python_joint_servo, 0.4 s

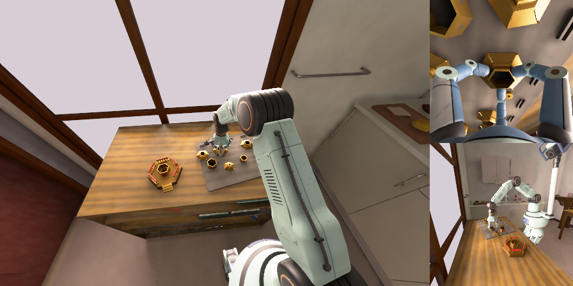R joints -11 49 82 -2 43 20, 565 112 23, 0 0 -100, 99 -12 0, 41, tips 0 -31 133, 24 13 131, -24 14 132. Torso joints 307. Base. Head -6 50. Camera 46 202 715, 64 -7 -77, -11 -99 0
arm.servo_j([-0.193, 0.861, 1.437, -0.033, 0.752, 0.341])
arm.gripper.move(0.041)
arm.move_thumb(0.000, -0.031, 0.133)
arm.move_index(0.024, 0.013, 0.131)
arm.move_middle(-0.024, 0.014, 0.132)
torso.move(0.307)
base.move(0.000, 0.000, 0.000)
head.move(-0.106, 0.872)

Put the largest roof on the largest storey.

arm.servo_j([-0.196, 0.845, 1.445, -0.035, 0.758, 0.345])
arm.gripper.move(0.022)
arm.move_thumb(0.000, -0.020, 0.129)
arm.move_index(0.009, 0.005, 0.123)
arm.move_middle(-0.009, 0.005, 0.123)
